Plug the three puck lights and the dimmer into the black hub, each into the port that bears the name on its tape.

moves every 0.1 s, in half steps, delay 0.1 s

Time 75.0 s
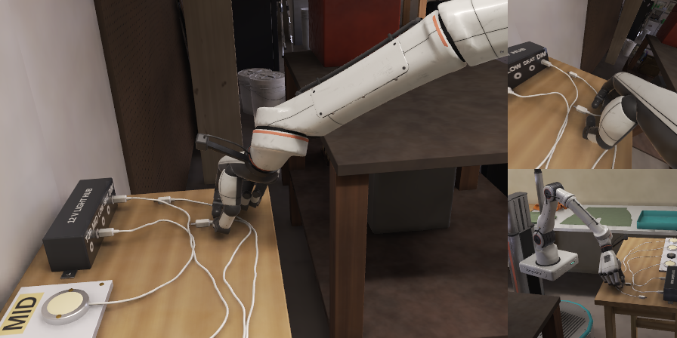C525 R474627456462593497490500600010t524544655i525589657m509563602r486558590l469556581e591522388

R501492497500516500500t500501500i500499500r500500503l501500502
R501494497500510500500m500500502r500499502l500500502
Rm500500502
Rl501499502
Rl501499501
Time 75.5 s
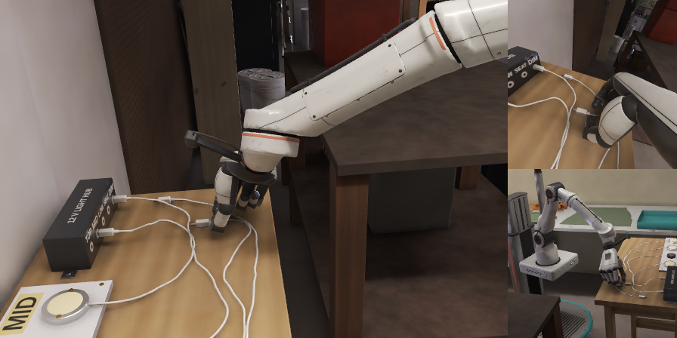C525 R474626456462593500500500600009t524545655i525589657m509562605r486557594l470556584e590523388

R502500499500498500500t500502500i500497500
R496506501500490500500t500505500i501494500
R493512503500484500500
R494514502i501494500
R498510501t500503500i500494500
Ri500495500
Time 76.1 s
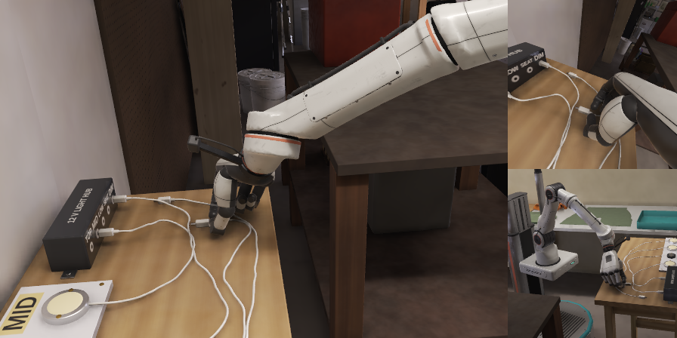C525 R473628457463593497492500600001t524550654i526583657m509562605r486557594l470555584e589523389

Rt500502500i500495500
Rt500503500i501495500
Rt500504500
Rt500501499i501498498
Rt500505497i501495496m500500496r500501497l500501497
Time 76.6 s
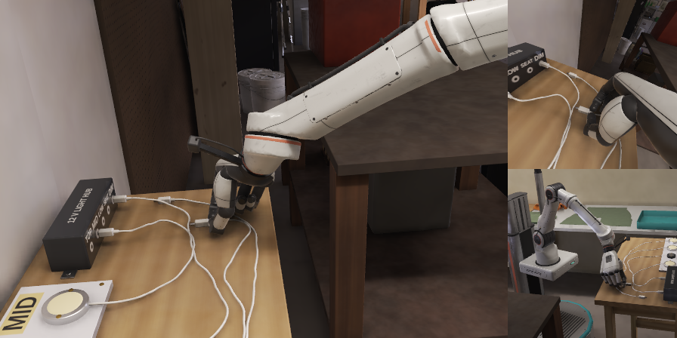C525 R473628457462593498492500600000t525552655i526577658m509562605r486557594l470555584e589524389

Rt501509495i502491494r500500496l501500496
Rt501510496i502490495m500500495r500500496l501501496
Rm500500495r500500496l501501496
Rr500500496
Rm500500496r500501496l500501497
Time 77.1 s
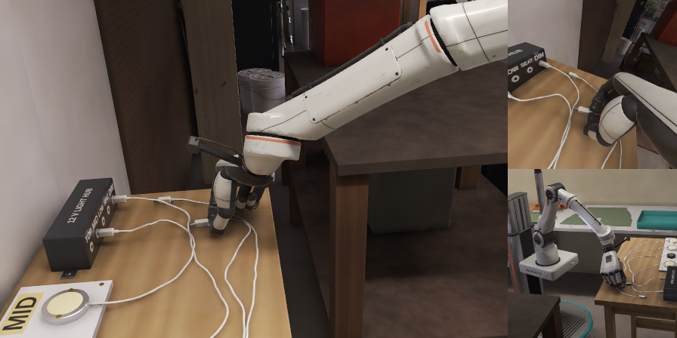C525 R473628457462593498492500600000t525552654i528578657m509562599r486557588l470557579e589524389

R502496499m500500496r500501496l500501497
R501486497
R499470498498500501500t501508497i501491495m500500496r499501496l500501497
R495456498496500500500t501505498i500494496m500500496r499501496l500501497
R478452498494502500500t501504499i500495497m500500496l500501497
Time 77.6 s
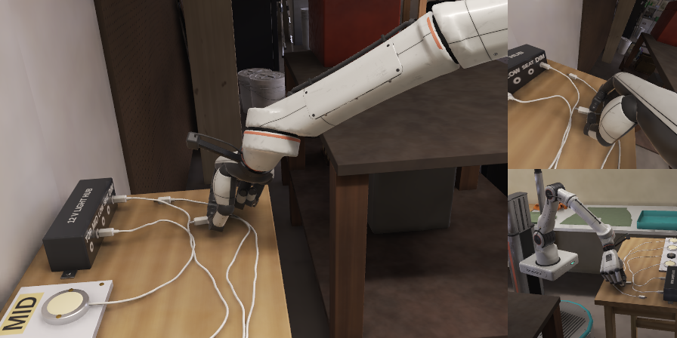C525 R472624456462593497493501600000t525552654i527578657m509562593r486558583l469558575e591523388

R456456497492504501500t501504498i500494497m500501497r500502498l500501498
R436472494492504501500t501506497i501494496m500502498
R423488494492504501500t501507497i501493496r500502499
R417496495492504503500t501508496i501492495
R415498495492504503500t501509496i502491495
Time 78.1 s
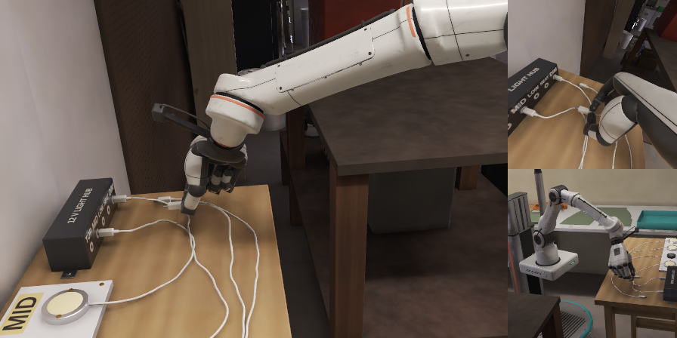C525 R457617455462592491497508600000t525552655i526577657m509564589r486561580l469560572e578530392

R423500492491504503500t501510495i502490494
R434504495493504503500
R450514497493504505500t501511495i502489494
R467522497495502504500
R485520499495502504500
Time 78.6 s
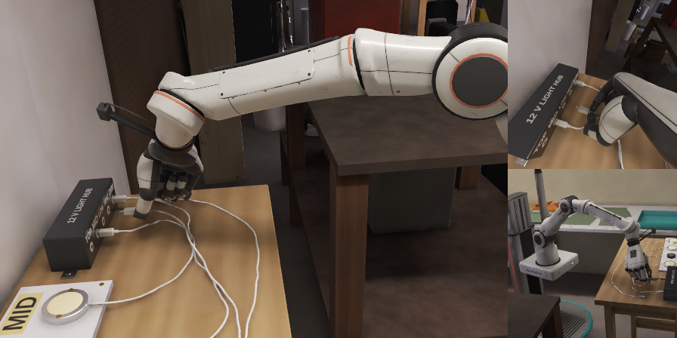C525 R438620453461591486500515599000t525552655i527577657m509564589r486561580l469560572e564543395

R496512500497502503500t501509496i501490495
R503508501t501510495i501489494
Rt501507497i501492496
Rt501505498i501495497
hold
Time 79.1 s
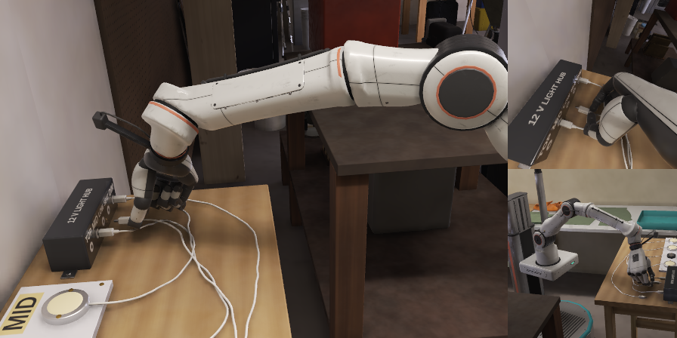C525 R437623453460590485501517598000t525552655i526577657m509564589r486561580l469560572e564544395

hold
hold
R502496499
hold
R501496502
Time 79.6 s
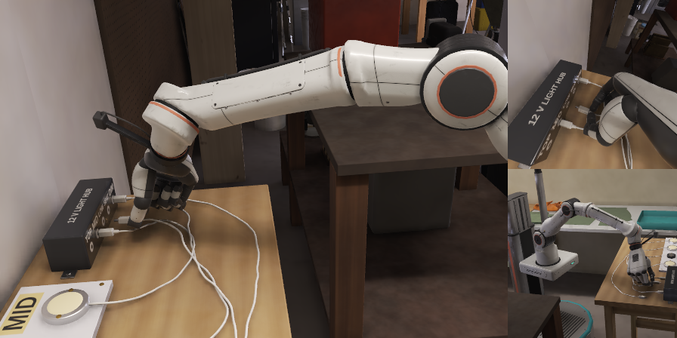C525 R437622453460590485501517599000t525552655i526577657m509564589r486561580l469560572e564544395

hold
hold
hold
R496496500500494500500
R490496502500490500500
